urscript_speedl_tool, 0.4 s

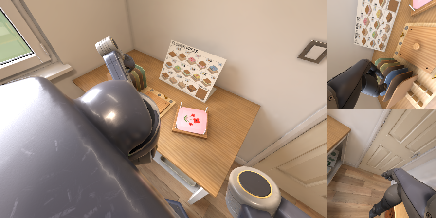R 466 452 -89, 0 100 0, 85 0 53, 96, tips 15 -12 123, 21 106 124, 4 106 125, -13 107 122, -28 104 102. L -218 464 657, -44 84 31, -77 -18 -61, 5, tips 15 -32 124, 15 -61 125, 6 -44 74, -10 -40 66, -21 -39 59. Base. Head 58 50. Camera 1506, 0 77 64, 100 0 0

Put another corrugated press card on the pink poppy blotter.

speedl(in_tool([0.000, 0.000, 0.000, 0.00, 0.00, 0.00]), a=5) # right
rq_move(0) # right
set_thumb([0.000, 0.000, 0.000]) # right
set_index([0.000, 0.000, 0.000]) # right
set_middle([0.000, 0.000, 0.000]) # right
set_ring([0.000, 0.000, 0.000]) # right
set_little([0.000, 0.000, 0.000]) # right
speedl(in_tool([-0.115, 0.086, 0.149, 0.12, 0.37, -0.60]), a=5) # left
rq_move(242) # left
set_thumb([0.000, 0.000, 0.000]) # left
set_index([0.000, 0.000, 0.000]) # left
set_middle([0.000, 0.000, 0.000]) # left
set_ring([0.000, 0.000, 0.000]) # left
set_little([0.000, 0.000, 0.000]) # left
set_base([0.000, 0.000, 0.000])
set_head([0.00, 0.00])
